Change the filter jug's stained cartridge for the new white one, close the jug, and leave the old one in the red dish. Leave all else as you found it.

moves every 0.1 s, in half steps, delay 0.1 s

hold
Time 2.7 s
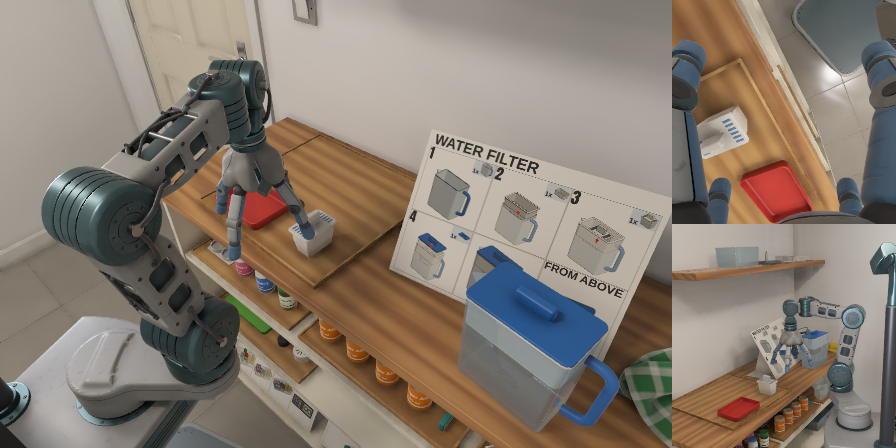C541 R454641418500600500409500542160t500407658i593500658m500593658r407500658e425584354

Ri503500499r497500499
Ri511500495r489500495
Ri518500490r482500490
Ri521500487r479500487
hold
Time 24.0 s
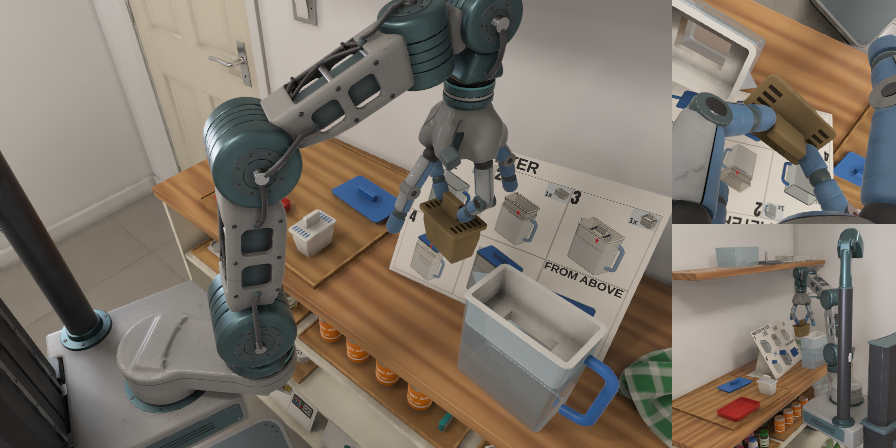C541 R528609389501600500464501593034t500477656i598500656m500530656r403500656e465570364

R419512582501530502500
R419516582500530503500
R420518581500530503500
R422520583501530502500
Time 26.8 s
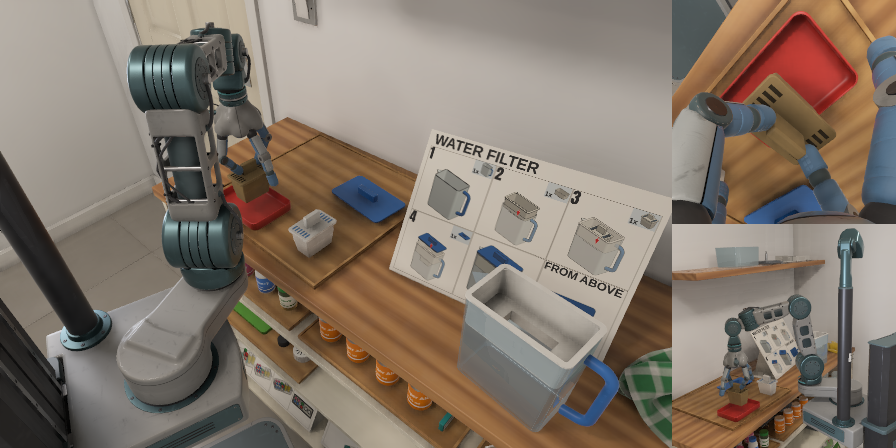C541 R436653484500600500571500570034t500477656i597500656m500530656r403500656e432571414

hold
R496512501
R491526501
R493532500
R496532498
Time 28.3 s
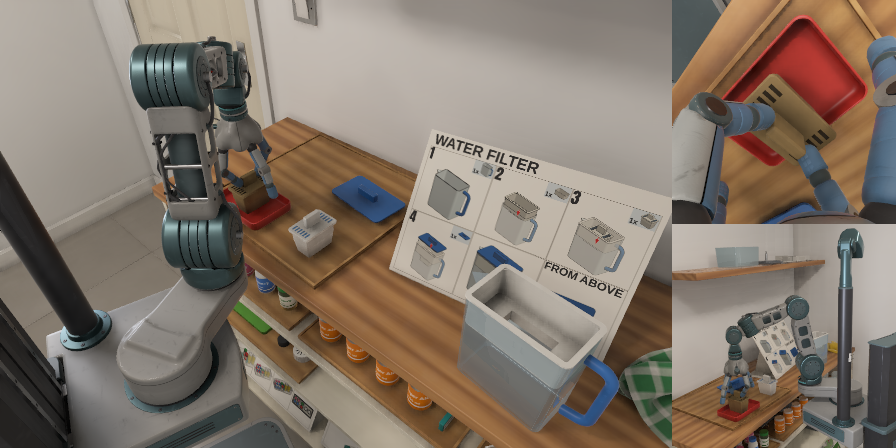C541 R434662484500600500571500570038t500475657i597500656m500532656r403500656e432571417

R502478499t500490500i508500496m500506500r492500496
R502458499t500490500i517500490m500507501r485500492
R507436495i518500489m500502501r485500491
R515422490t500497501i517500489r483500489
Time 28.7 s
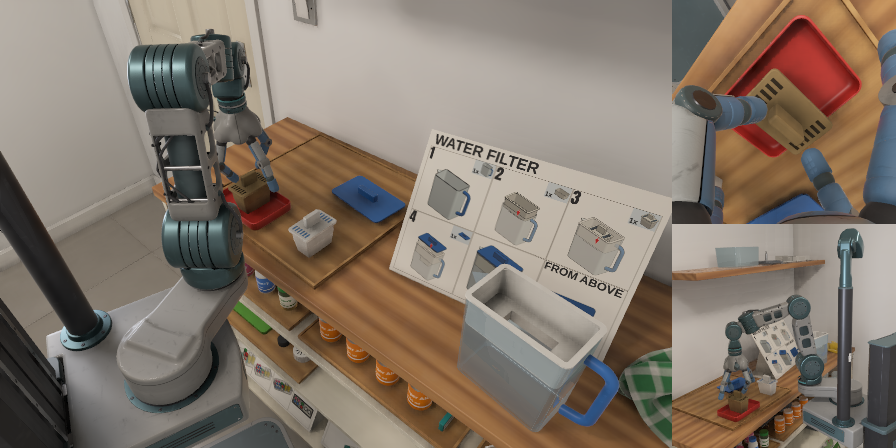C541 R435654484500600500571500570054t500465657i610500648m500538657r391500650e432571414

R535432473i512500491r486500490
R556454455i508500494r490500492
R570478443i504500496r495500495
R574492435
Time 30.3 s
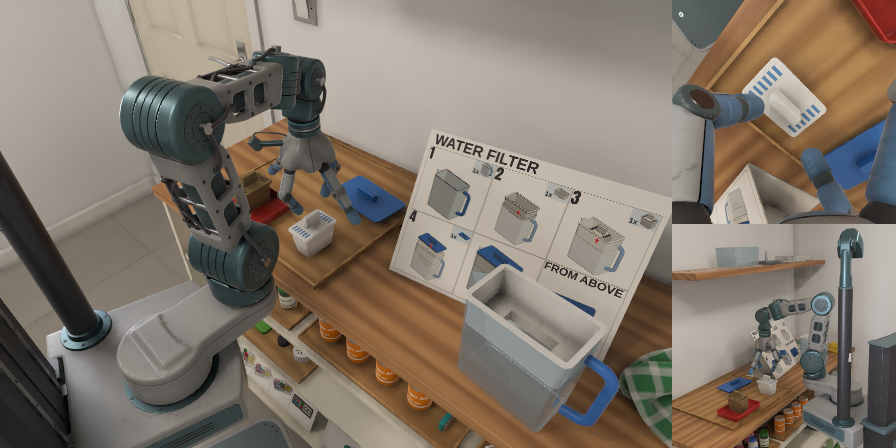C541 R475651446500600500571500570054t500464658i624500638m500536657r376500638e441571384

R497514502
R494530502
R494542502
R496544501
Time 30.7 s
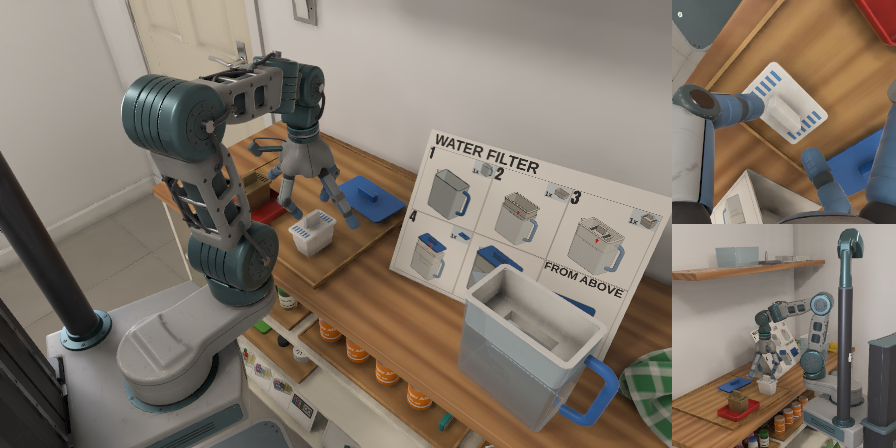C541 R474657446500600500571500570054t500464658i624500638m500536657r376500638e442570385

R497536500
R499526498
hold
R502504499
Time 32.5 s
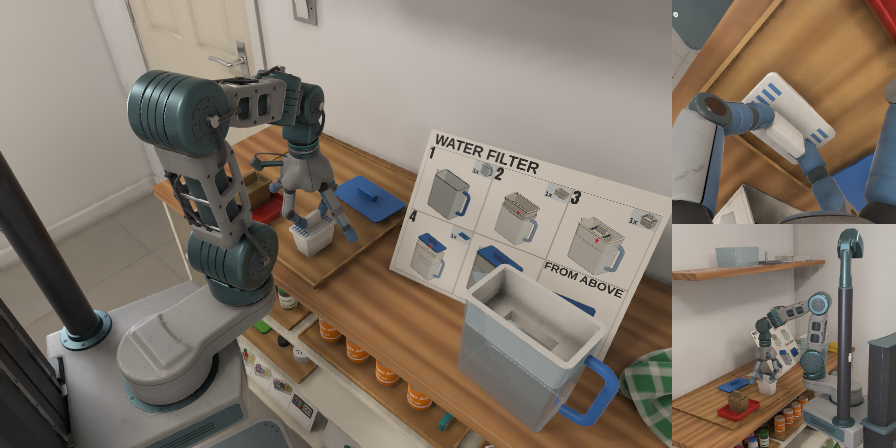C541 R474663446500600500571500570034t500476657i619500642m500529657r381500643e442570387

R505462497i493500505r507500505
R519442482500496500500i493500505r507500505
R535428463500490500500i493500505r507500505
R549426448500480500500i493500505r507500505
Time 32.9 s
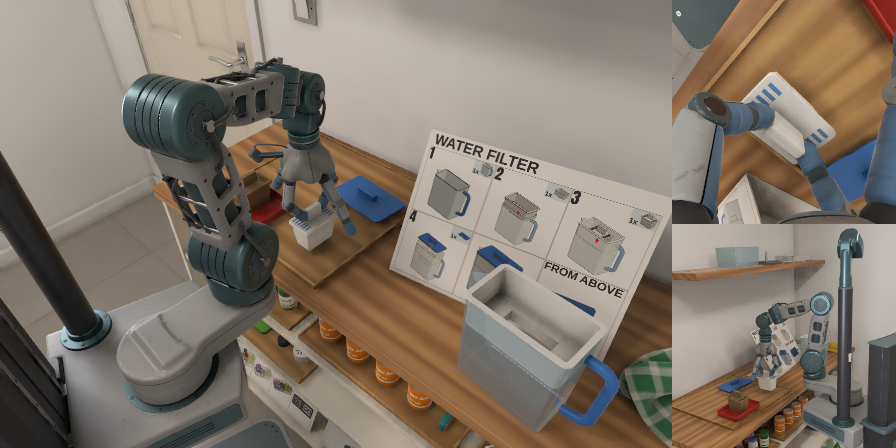C541 R476653444500600500570500572034t500475657i611500649m500528657r389500649e441571381

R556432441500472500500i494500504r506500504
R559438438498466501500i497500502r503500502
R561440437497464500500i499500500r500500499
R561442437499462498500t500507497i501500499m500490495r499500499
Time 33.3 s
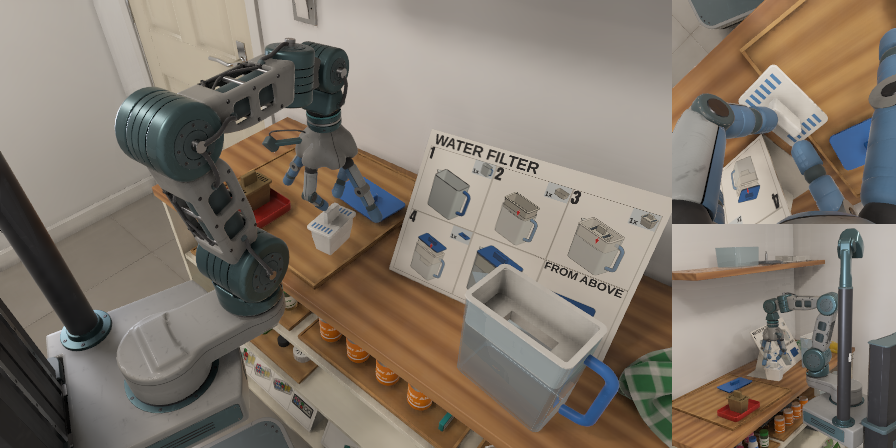C541 R488639431500600500553500585004t500487652i605500653m500510650r395500653e443571374

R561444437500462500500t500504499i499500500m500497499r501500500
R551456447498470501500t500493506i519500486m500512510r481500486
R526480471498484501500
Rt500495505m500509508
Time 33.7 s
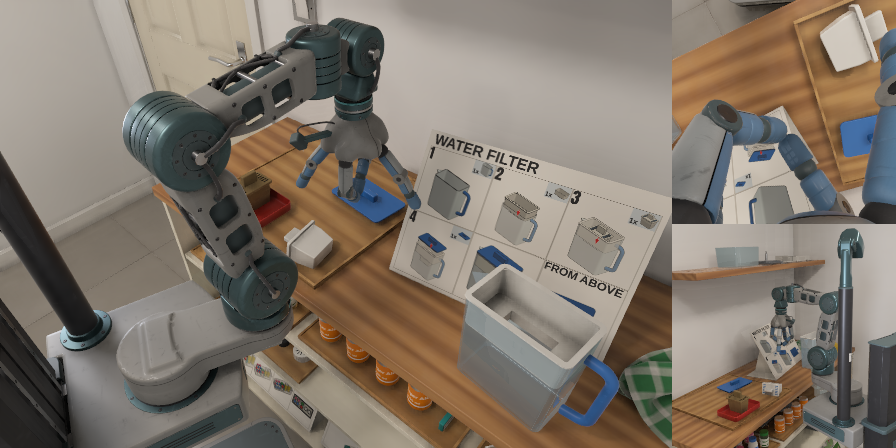C541 R499629419500600500532500595006t500486654i614500647m500511653r386500646e446571371

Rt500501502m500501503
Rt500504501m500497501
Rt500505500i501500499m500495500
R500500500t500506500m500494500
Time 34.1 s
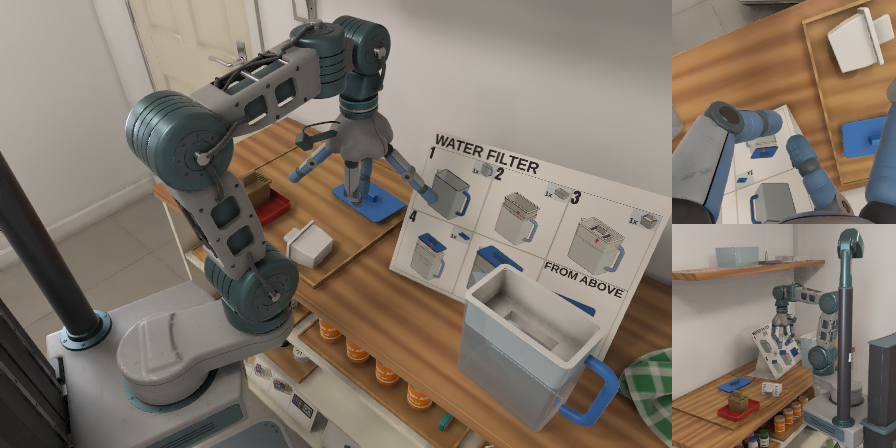C541 R499629419500600500531500595010t500486658i623500639m500515658r376500638e446571371

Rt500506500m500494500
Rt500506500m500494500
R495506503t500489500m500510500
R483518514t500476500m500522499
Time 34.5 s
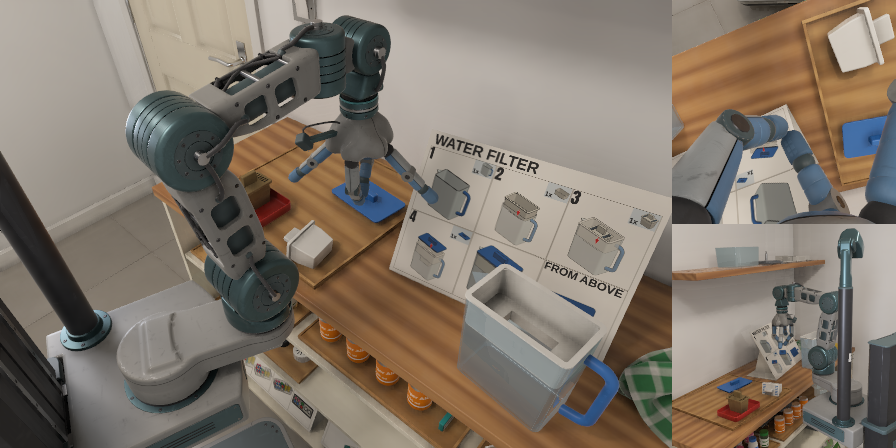C541 R499629419500600500531500595000t500492658i624500638m500509658r376500638e446571371

R466534529500502500500t500475499m500526499
R449550542500506500500t500483499
R434562549500512500500
R429566553500518500500
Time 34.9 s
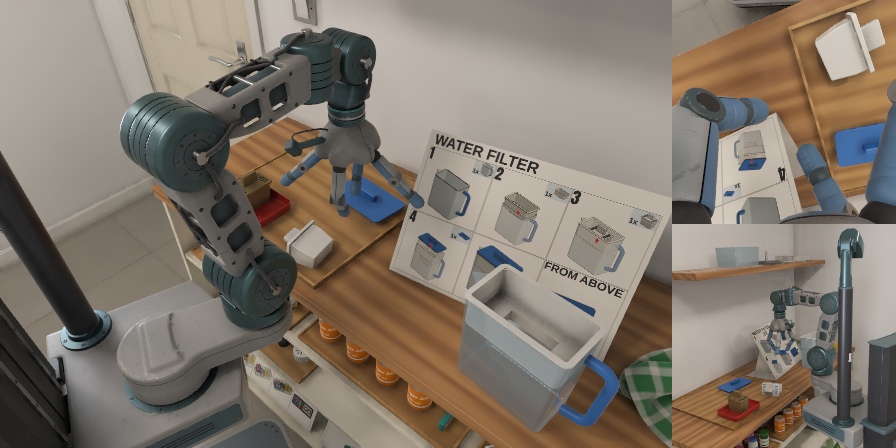C541 R491637426500600500534500594050t500466657i624500638m500534657r376500638e443572372

R428568554500522500500
R427568552501524502500
R428566551503522500500
R430566550503518500500
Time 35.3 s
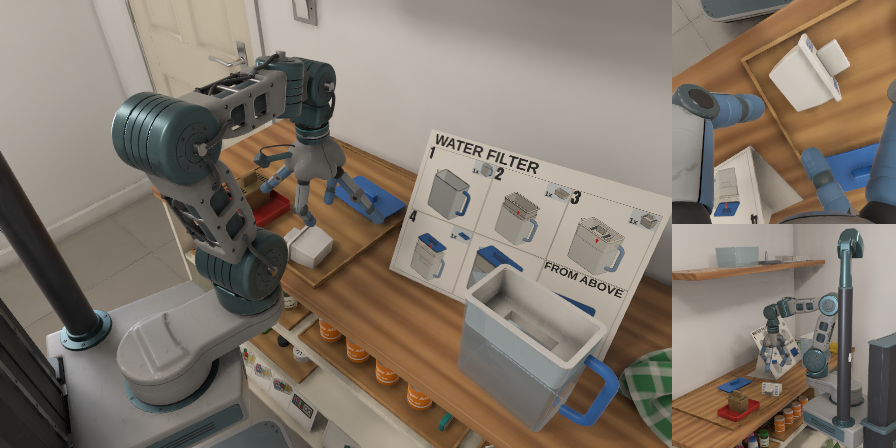C541 R476652437500600499549501587054t500464657i624500638m500537657r376500638e440572377

R438560544501512502500
R454548532
R472532520
R489516508
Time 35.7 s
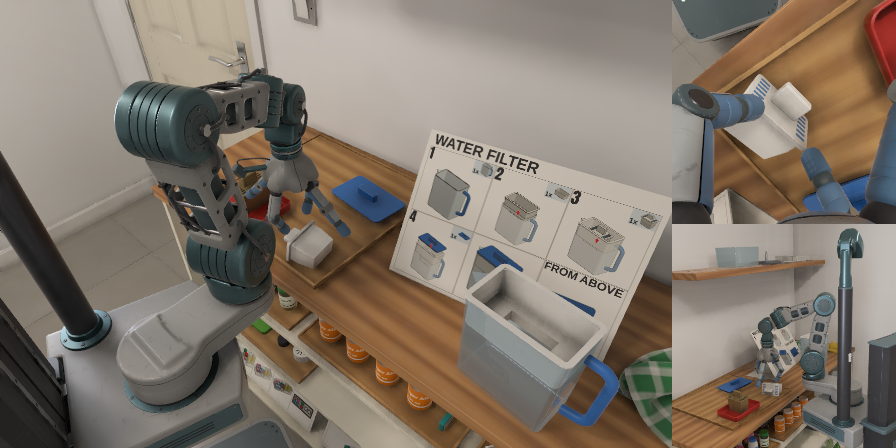C541 R464664445500600499555501583054t500464657i624500638m500537657r376500638e440571384

hold
R500500500502500499500
hold
hold
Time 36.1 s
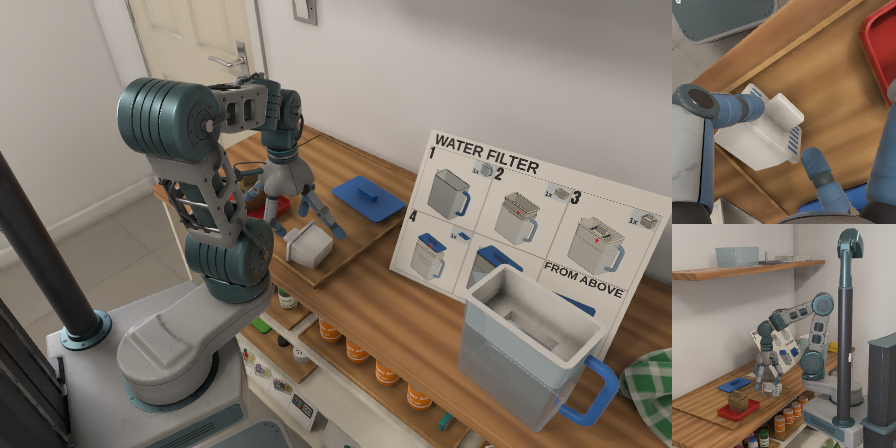C541 R463665446500600500555500583054t500464657i624500638m500537657r376500638e440571384

R500512500500502500500
R497528500
R496538501500502500500
R497538500
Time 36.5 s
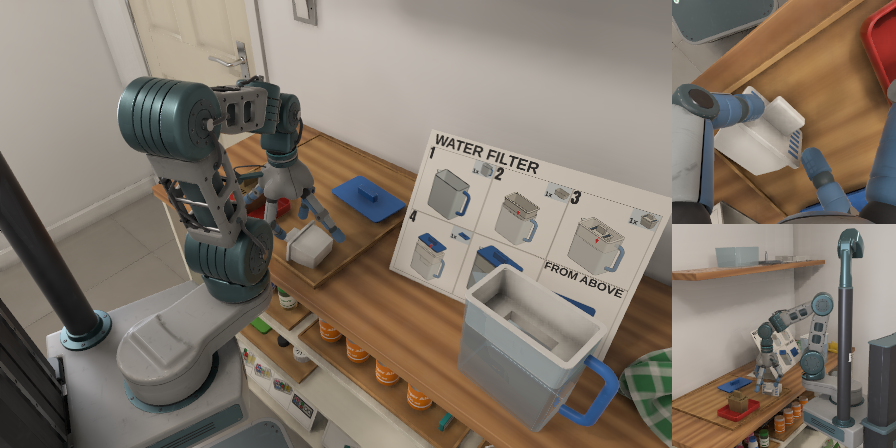C541 R463669446500600500556500583054t500464657i624500638m500537657r376500638e440570386

R500532500
R502524499
R500512500
hold
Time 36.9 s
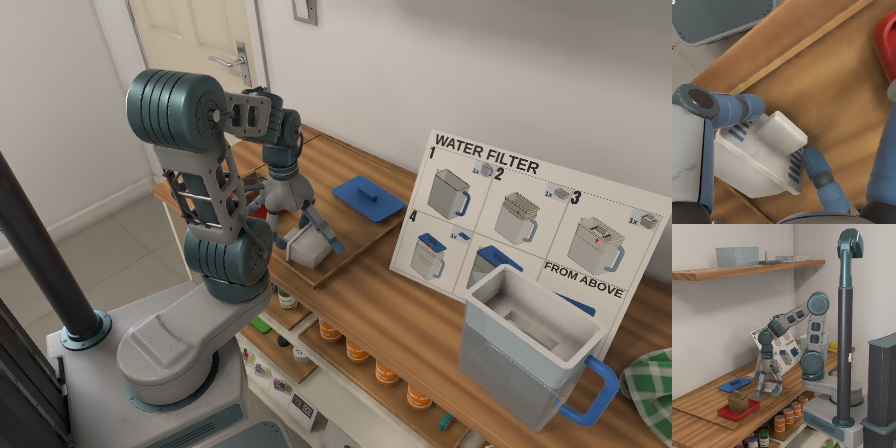C541 R463675446500600500556500583054t500464657i624500638m500537657r376500638e442570389

hold
hold
Rt500504500m500496500
hold
Rt500504500m500496500
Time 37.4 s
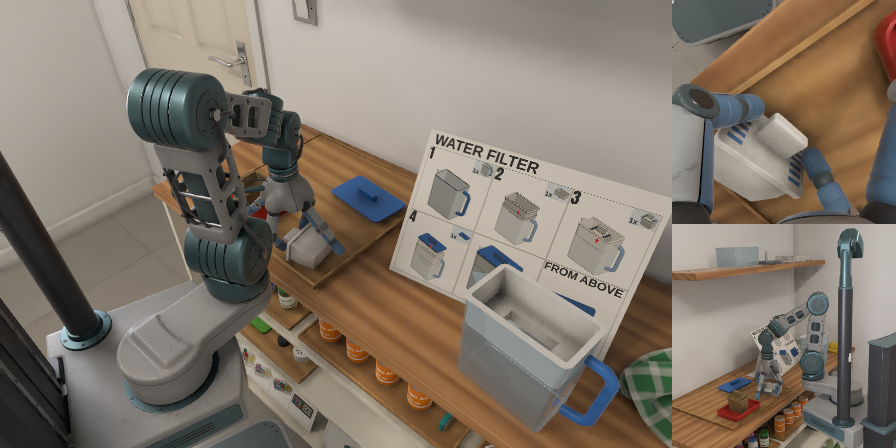C541 R462675446500600500556500583050t500466657i624500638m500535657r376500638e441570389

Rt500504500m500496500
Rt500504500m500496500
Rt500504500m500496500
Rt500504500m500496500
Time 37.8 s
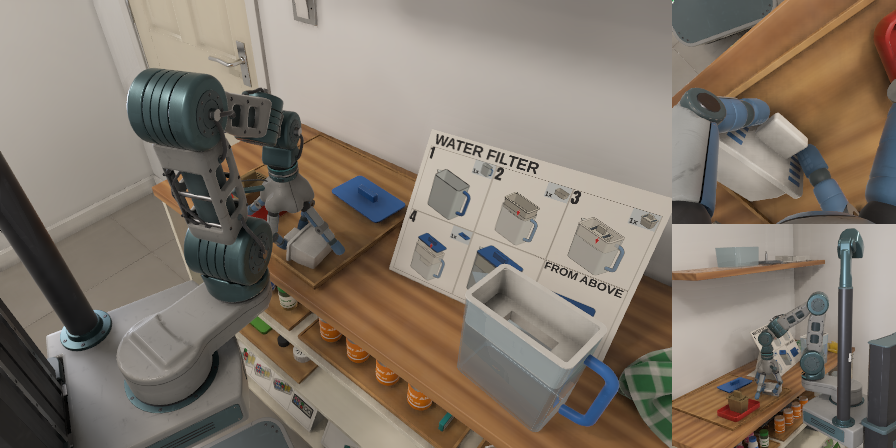C541 R462675446500600500556500583040t500471657i624500638m500530657r376500638e441570389

Rt500504500m500496500
Rt500501499m500498499
Rt500503498i498500502m500494497r502500502
R502490499i495500504r505500505
R502472499t500504499i494500506m500494498r507500506
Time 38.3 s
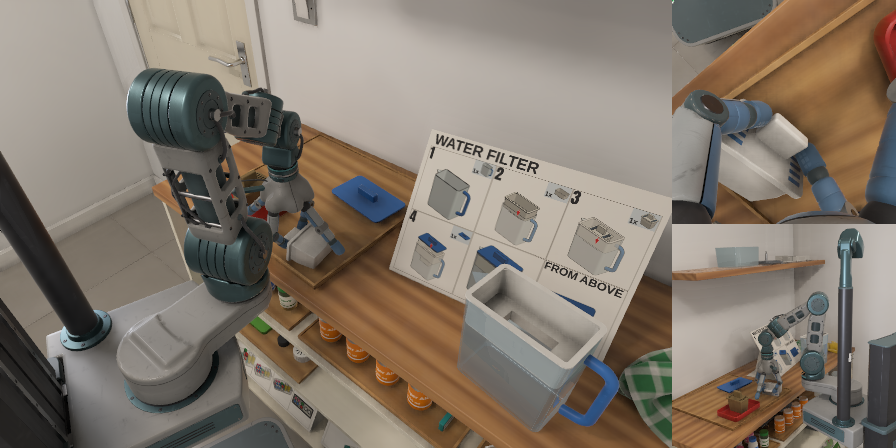C541 R463674446500600500556500583036t500473657i622500640m500528657r378500640e441570389

R505458497i493500505r506500505
R510452493i493500505r504500504
R520456486i494500504r505500503
R530466481i493500505r504500503
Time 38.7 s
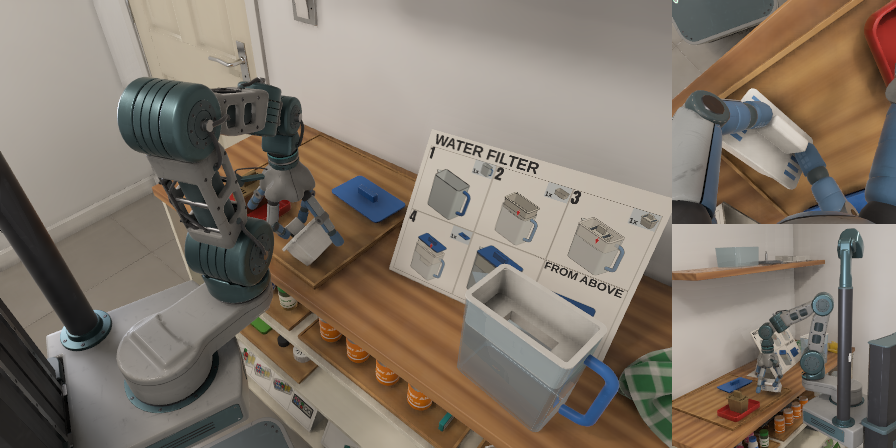C541 R465665444500600500556500583036t500473657i614500646m500528657r385500646e440571383

R539478475
R544488471i495500503r505500503
R542496470
R537502473
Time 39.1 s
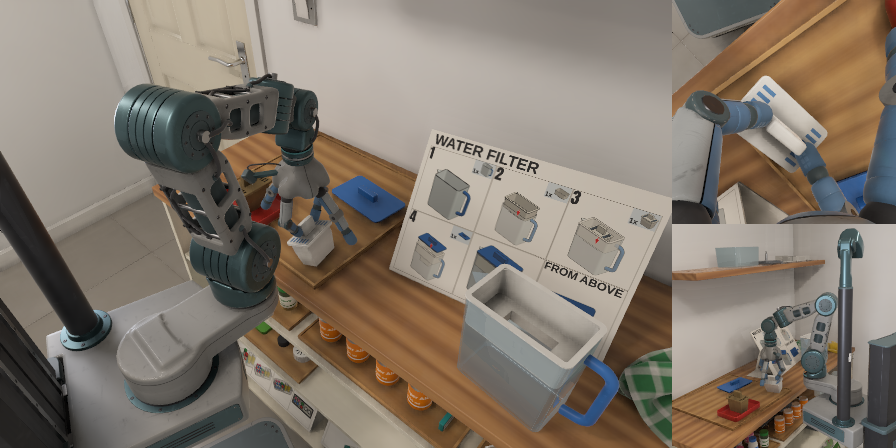C541 R473662439500600500556500583036t500473657i607500650m500528657r390500649e441571379

R526504481r503500502
hold
hold
R500500500
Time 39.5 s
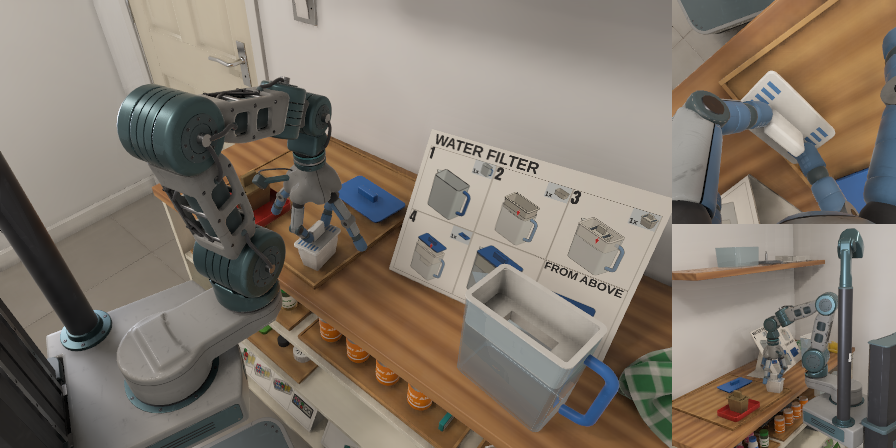C541 R477663436500600500556500583036t500473657i607500651m500528657r393500651e442571379

hold
Rt500507497i501500500m500488496r499500499
Rt500512495i499500501m500481492r501500500
R500492500t500514493i495500503m500478489r504500502
R500474500t500514494r507500504
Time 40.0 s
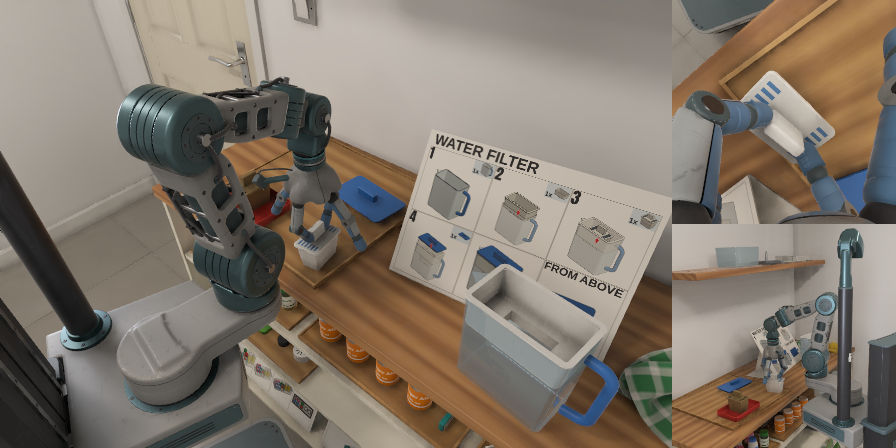C541 R477662436500600500556500583034t500474657i606500652m500527657r394500651e442571378

R510454490500498500500i495500503m500478490
R525436473500494500500i495500502r506500503
R543428457500488500500i496500502
R552428446498478501500
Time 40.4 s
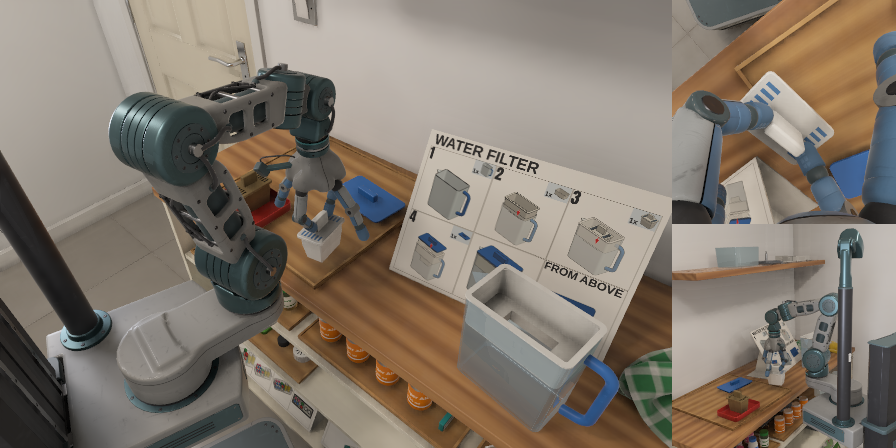C541 R482650431500600501552499585034t500474656i600500655m500527657r401500655e440572373

R559432441498470501500i498500501m500478489
R559436438498466501500
R561438437499464498500
R562438436499464498500
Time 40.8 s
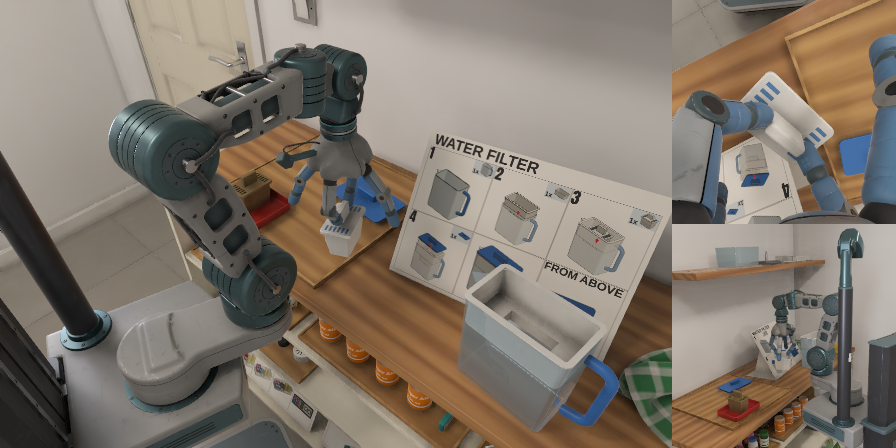C541 R494636418500600500531500595034t500474656i598500655m500527657r402500655e442572368

R564440435500464500500
R564444435498464501500
R566446434498464501500
R567444435500464500500
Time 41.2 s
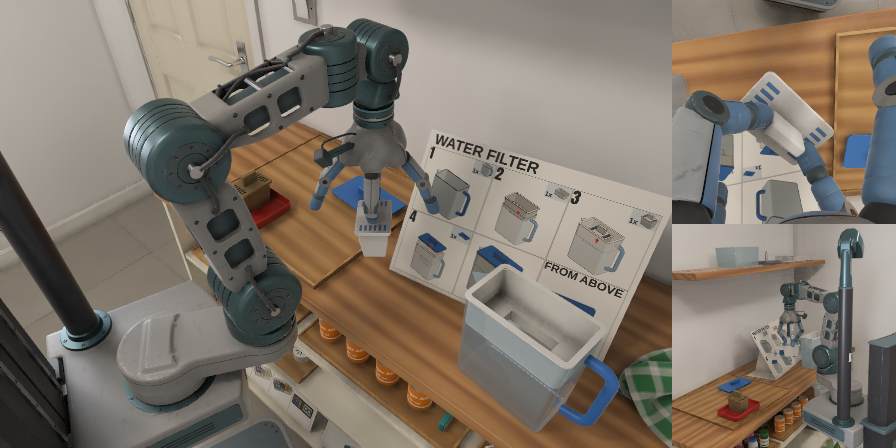C541 R508624405499600500504500600034t500474656i598500656m500527657r402500655e448571366

R568448434500464500500
R571454430499464498500
R572458429499464498500
R573462431499464498500
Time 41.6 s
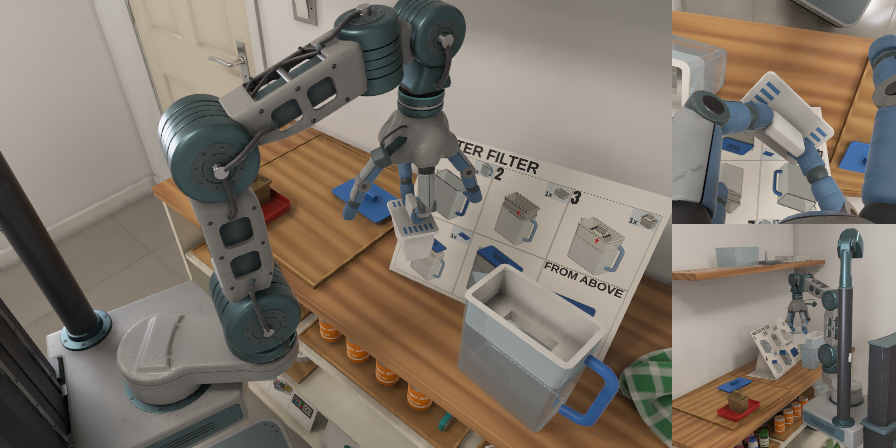C541 R522613390500600500478500597034t500474656i598500656m500527657r402500655e459570364

R576468431499466498500
R579476429499466498500
R579486429500464500500
R581496428500464500500
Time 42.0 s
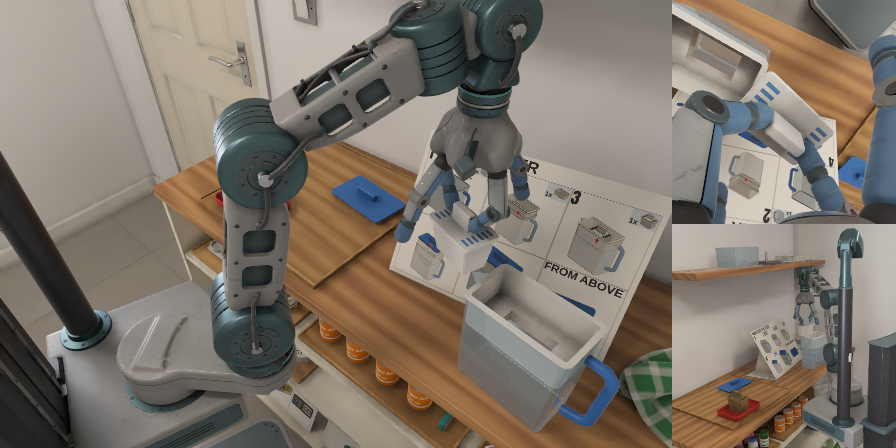C541 R539608375499600500453500588034t500474656i598500656m500527657r402500655e475572362

R582508432499470498500
R580520436499478498500
R568524447499486498500
R551522461
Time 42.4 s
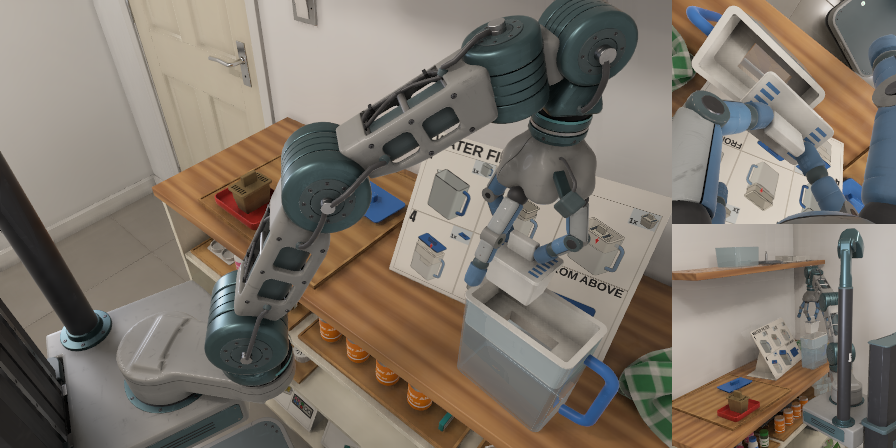C541 R555611362499600500438500578034t500474656i598500656m500527657r402500655e491579358

R529514479500498497500
hold
R502500499
hold
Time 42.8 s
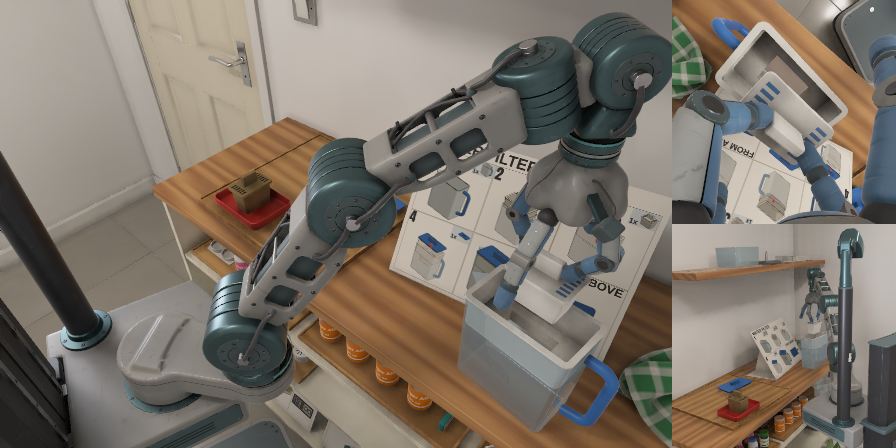C541 R558613359500600500437500578034t500474656i598500656m500527657r402500655e495581357

hold
R501520502
R500546500
R497572500
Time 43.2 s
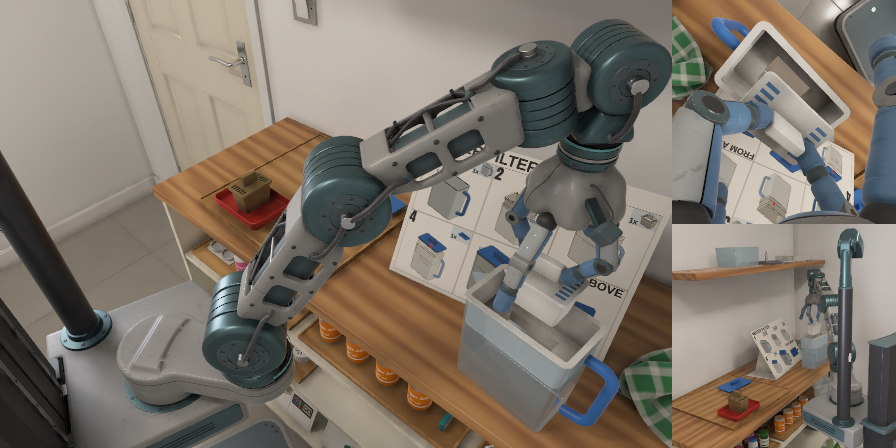C541 R559618359500600500437500578034t500474656i598500656m500527657r402500655e492580356

R497584500
R498590501
R498588501
R500570500
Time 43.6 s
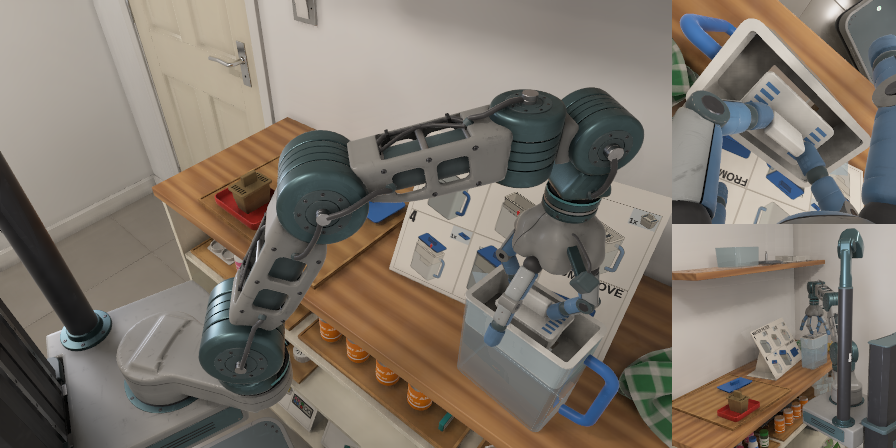C541 R558637359500600500437500578034t500474656i598500656m500527657r402500655e487577354

R500550500
R500534500
R500524500
R500512500
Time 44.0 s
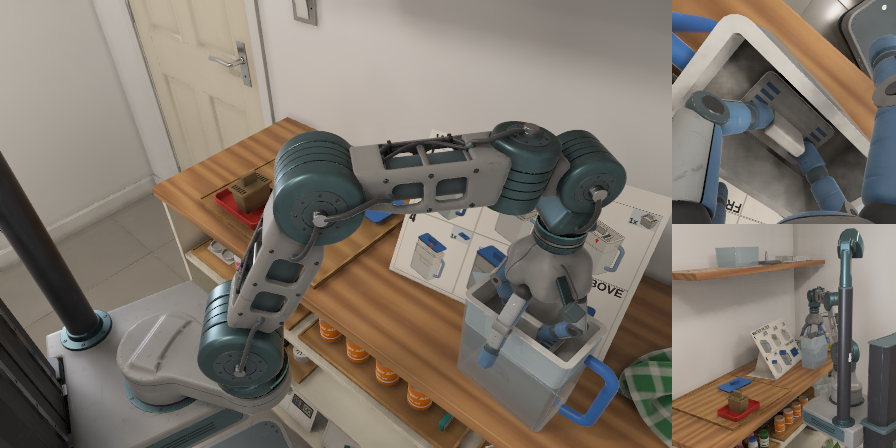C541 R558645359500600500437500578034t500474657i598500656m500527657r402500655e486577354

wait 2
Rt500507497m500489495
R500500500t500499500m500500501
Rt500498500m500502500
R500494500t500496500m500504500
R500476500t500490500i507500496m500511500r493500496
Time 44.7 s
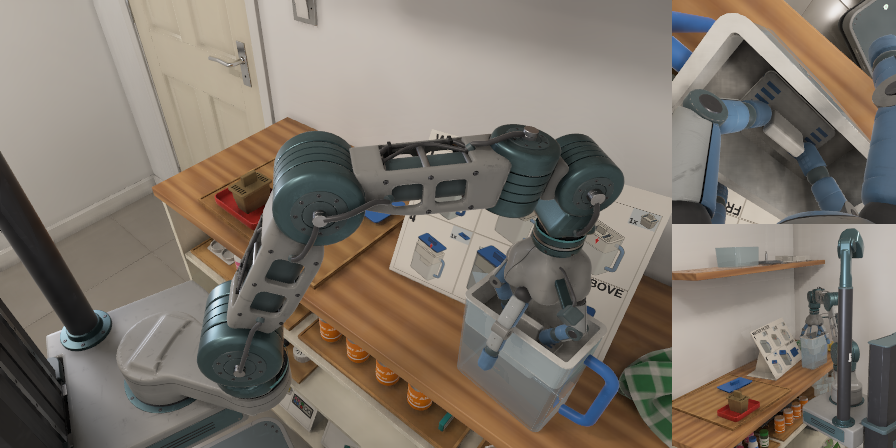C541 R558645359500600500437500578040t500471657i598500656m500529657r402500655e486577354

R498454501t500485500i515500491m500515500r486500492
R493434505i515500491m500511500r485500491e497496517
R486424515t500494500i514500491m500506500r483500489e493492525
R463436538i511500492r487500490
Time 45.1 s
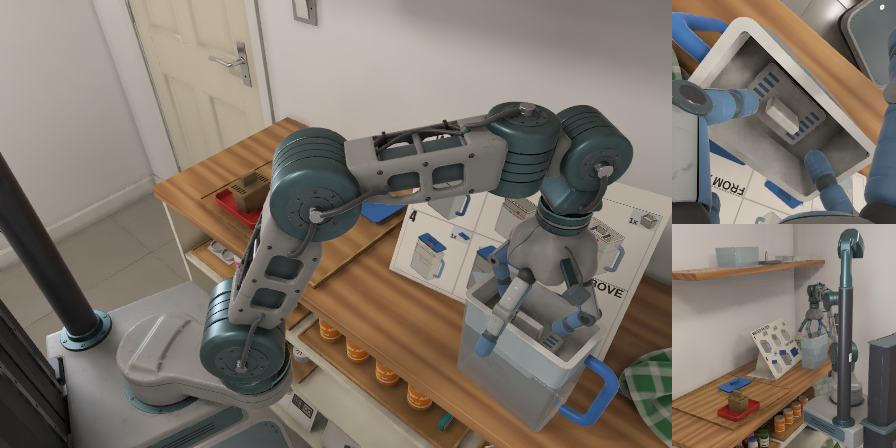C541 R557632360501600500437500578067t500457657i613500647m500543657r386500646e485576356

R441456562i509500493r491500492
R425478573i507500494
R422492580
R422502580r499500499
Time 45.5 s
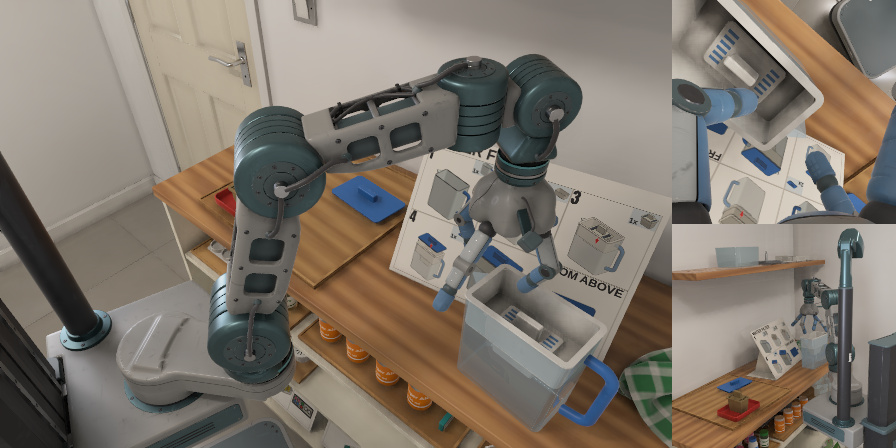C541 R543626375501600500437500578067t500457657i623500639m500543657r377500639e472571361

R422506580r499500499
R422508580
R423510582
R423510582
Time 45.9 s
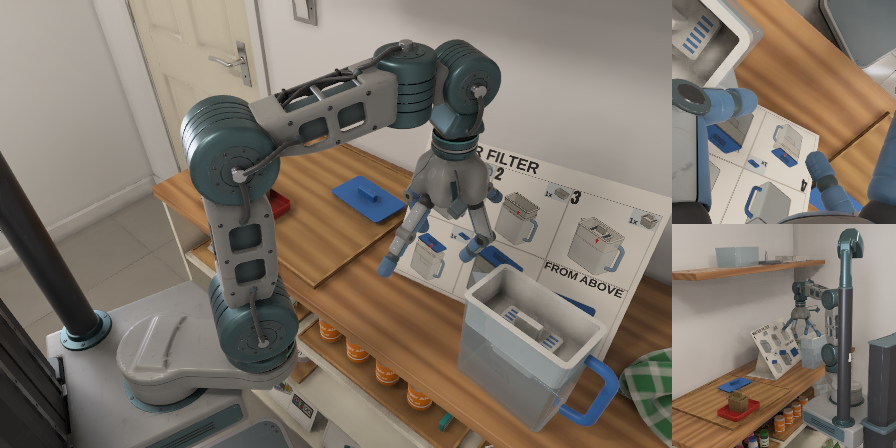C541 R526628392501600500437501578067t500457657i624500638m500543657r376500638e459570364

R426510582
R427510584
R430514584
R431516586
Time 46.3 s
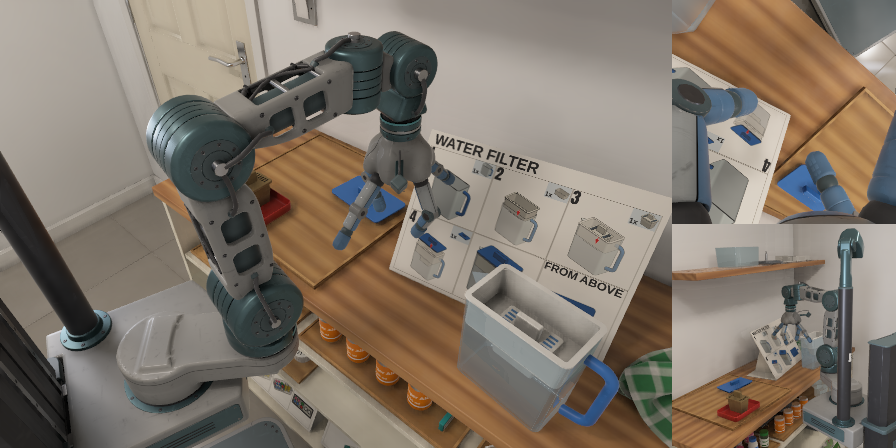C541 R511631409501600500437501578067t500457657i624500638m500543657r376500638e452570366

R435518588
R440520592
R448524593
R467534595
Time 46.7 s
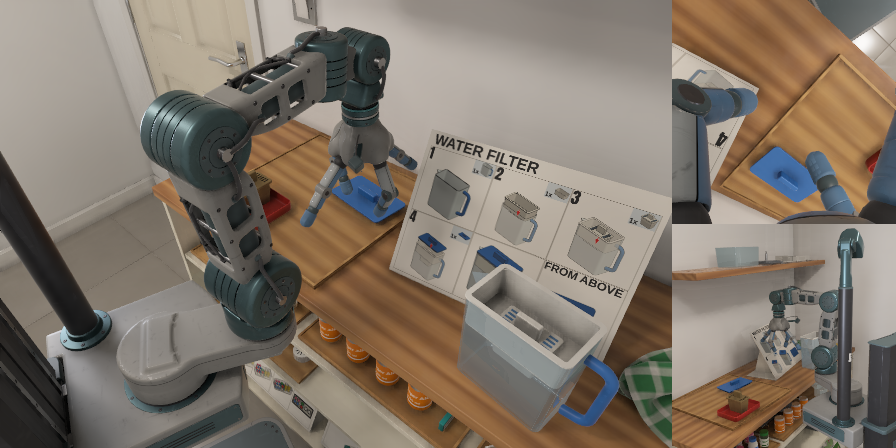C541 R498636428501600499437501578067t500457657i624500638m500543657r376500638e452570373

R488542597
R508548597501500502500
R520552597
R524554596
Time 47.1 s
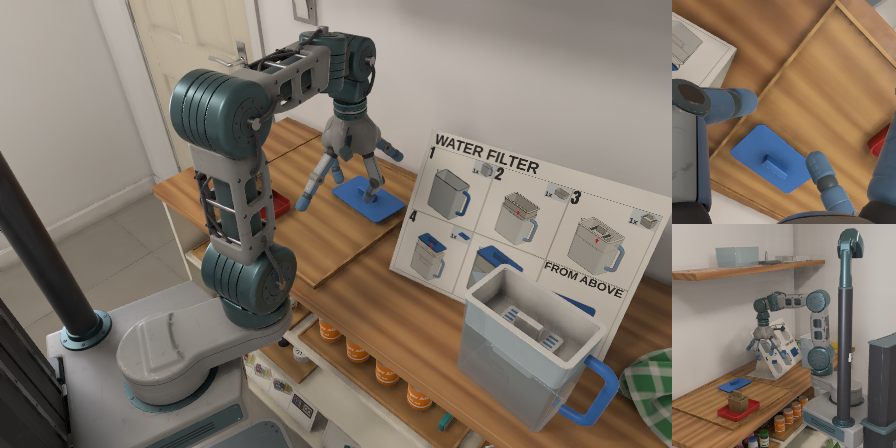C541 R497645449500600499437501578067t500457657i624500638m500543657r376500638e458570390

R524554596
R524554596
R523554594
R522552593
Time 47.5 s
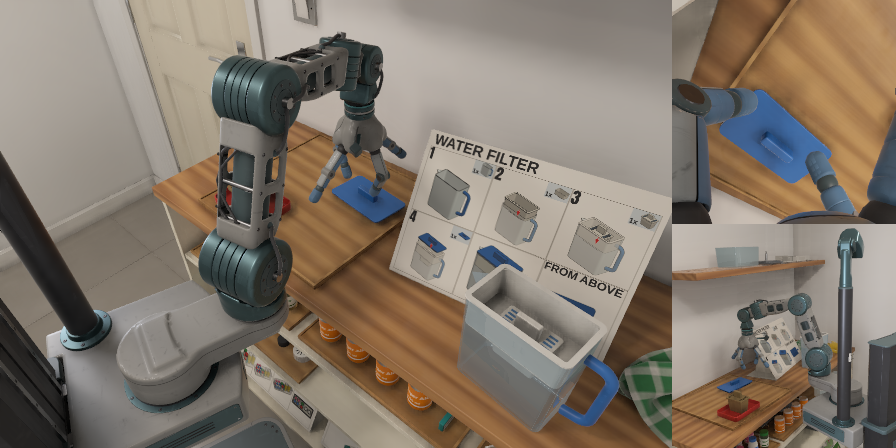C541 R501657469499600499437501578067t500457657i624500638m500543657r376500638e466575409

R523550587
R519542568
R515532546
R511516522
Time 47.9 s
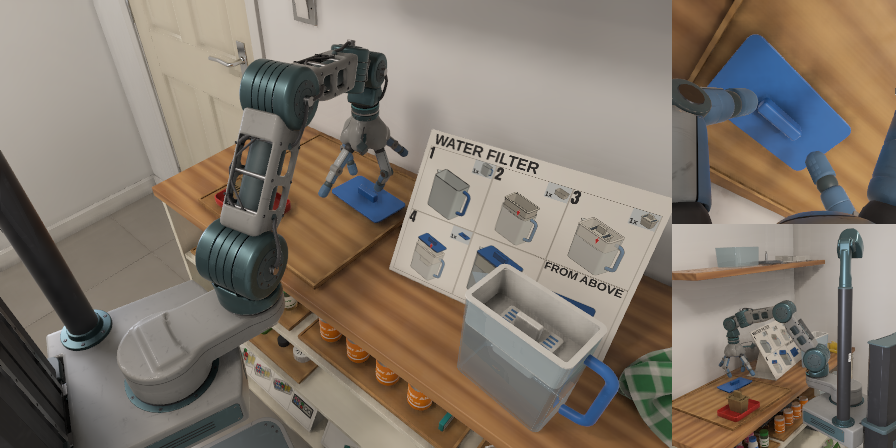C541 R504666484499600499437500578067t500457657i624500638m500543657r376500638e470583424

hold
hold
hold
R500500500
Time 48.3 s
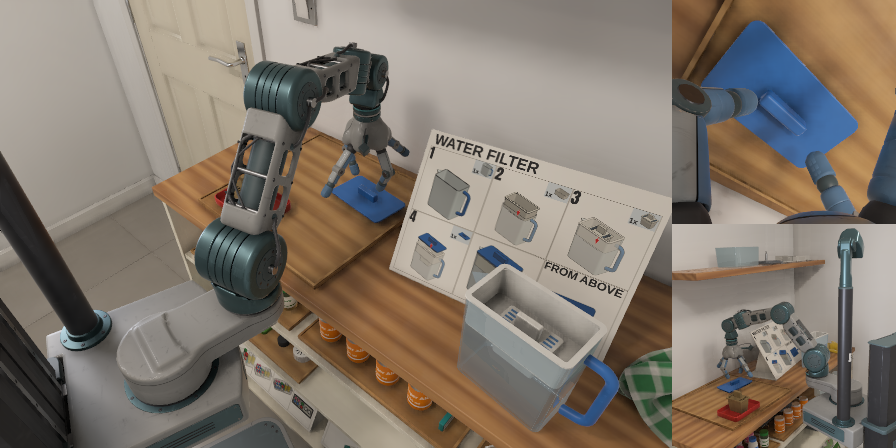C541 R505666485500600500437500578067t500457657i624500638m500543657r376500638e470584424

hold
R500506500t500497500m500503500
R502520499
R502534499
R500540500
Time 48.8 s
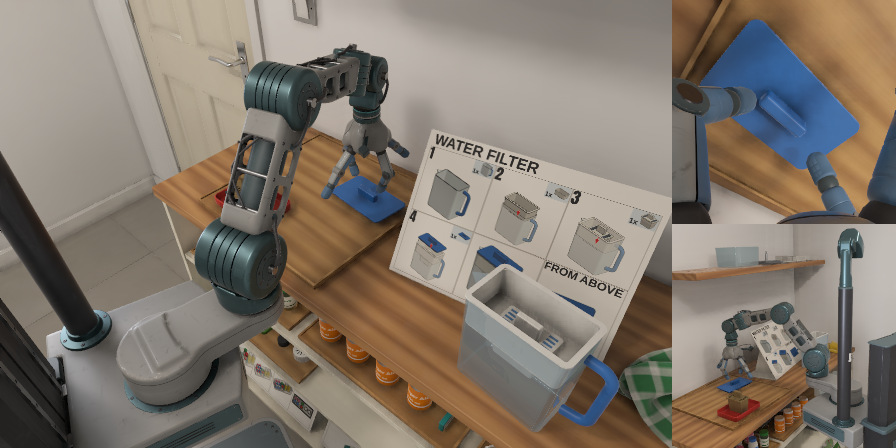C541 R505669485500600500437500578072t500454657i624500638m500545657r376500638e471584425

R500536500
R500528500
R500518500
R500508500
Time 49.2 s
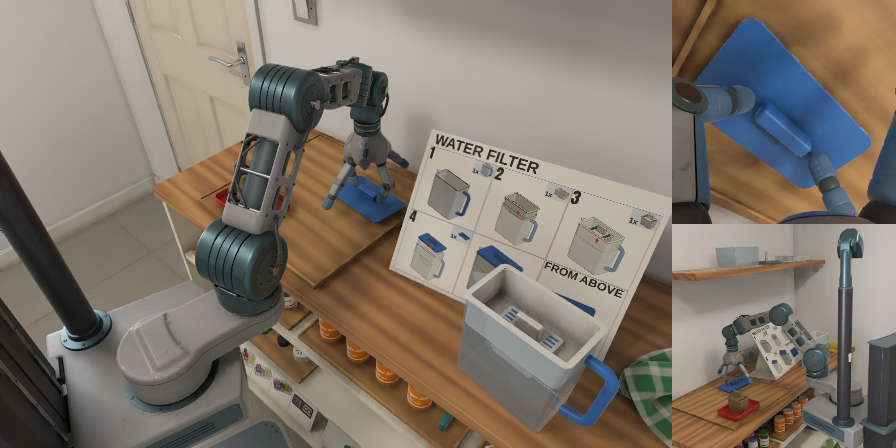C541 R505676485500600500437500578073t500454657i624500638m500546657r376500638e472586426

hold
hold
Rt500504500m500495500
hold
hold
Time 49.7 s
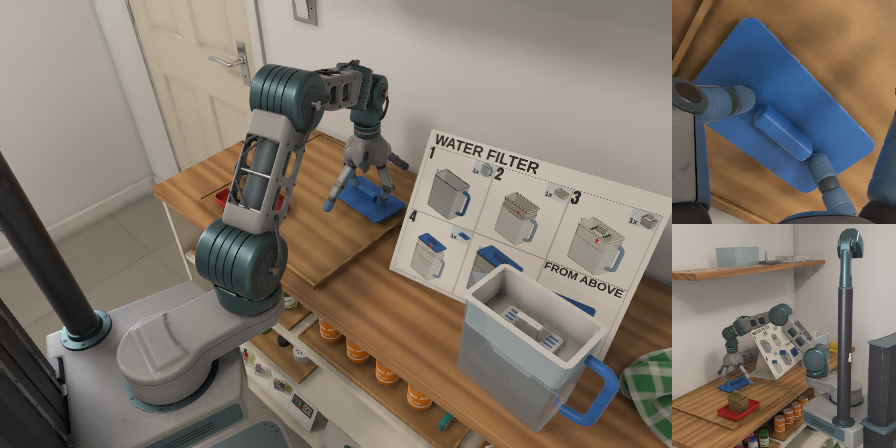C541 R505677485500600500437500578069t500456657i624500638m500544657r376500638e472586426

Rt500504500m500496500
Rm500496500
Rt500504500m500496500
Rt500504500m500496500
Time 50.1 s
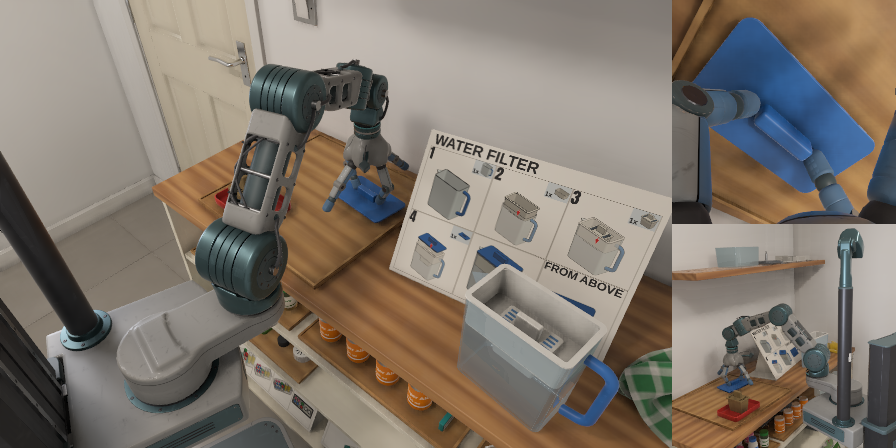C541 R505677485500600500437500578060t500460657i624500638m500539657r376500638e472586426

Rm500499500
Rm500495499
Rt500507497i496500504m500486495r504500504
Rt500513495i493500506m500477491r507500506
Rt500514495m500477491
R500496500i493500505r507500505
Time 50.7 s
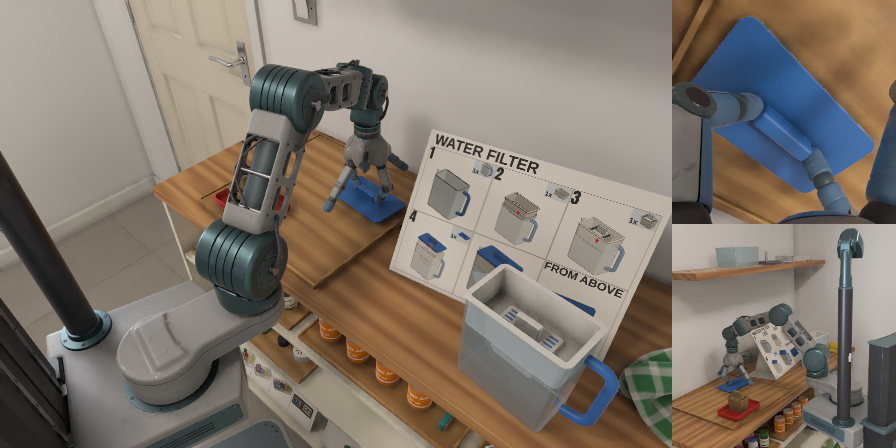C541 R505677485500600500437500578054t500463656i619500642m500536657r381500642e472586426

R500482500i493500505r507500505
R499462496i493500505r507500505
R491440477i493500505r507500505
R483426456i493500505r507500505
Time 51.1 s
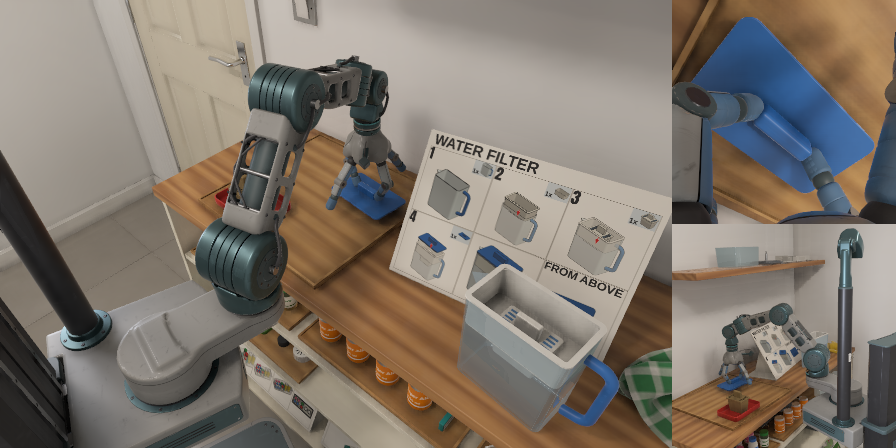C541 R505671484500600500437500578054t500463656i611500648m500536657r389500648e470583423

R478422437i493500504r507500504
R473424428i493500504r506500504
R470426420
R471428418i495500503r504500502
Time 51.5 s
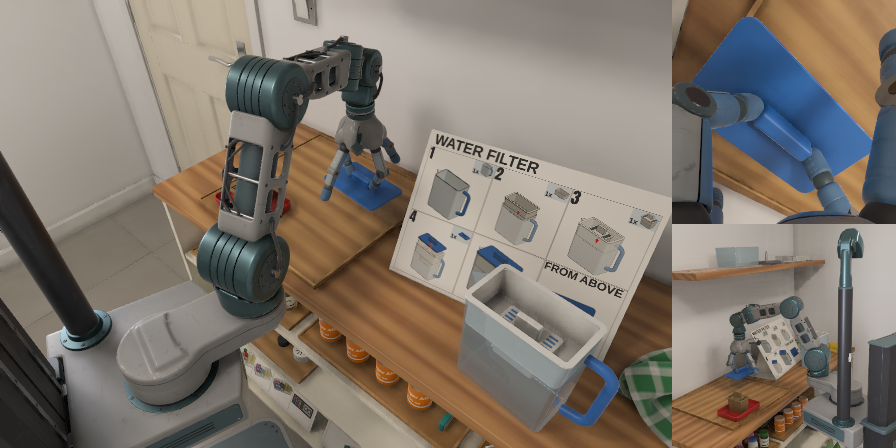C541 R500655471501600501437500578054t500463656i603500653m500536657r396500653e463574407

R476432414i496500502r500500499
R483436411
R494440409r502500501
R503444404i499500500r505500502
